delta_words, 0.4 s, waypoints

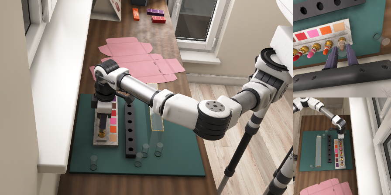R -48 817 833, -1 100 -1, 8 0 -100, 23. Base. Camera 1723, 8 63 77, 99 -13 0

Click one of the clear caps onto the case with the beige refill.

R down 19 tipaway 0 close 23
